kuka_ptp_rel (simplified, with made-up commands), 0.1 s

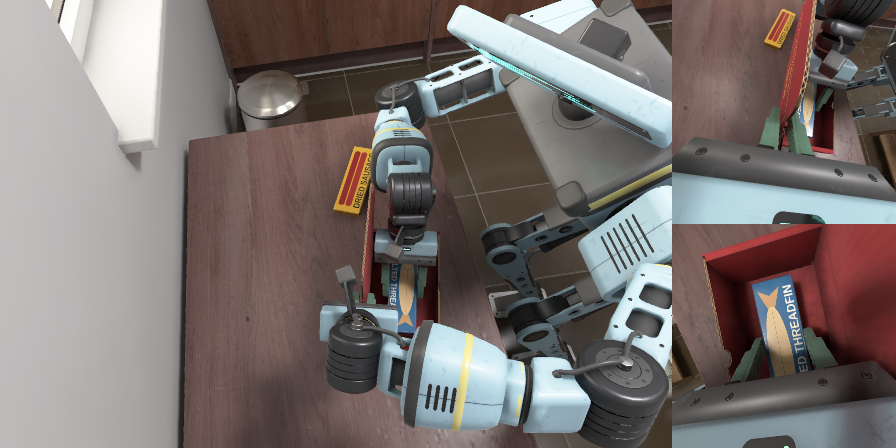R joints 114 1 -72 91 -109 81 10, 493 156 39, 11 44 -89, 97 -25 0, 55. L joints -23 134 58 75 -22 80 -86, 581 229 168, -17 -70 -69, -97 24 -1, 13. Torso joints 225. Base. Camera 631 621 974, -3 -56 -82, -99 14 -6

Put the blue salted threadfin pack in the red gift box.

R: GRIP(51.9)
L: PTP_REL {A1 0.04, A2 -0.05, A3 -0.02, A4 0.24, A5 -0.02, A6 -0.16, A7 0.08}
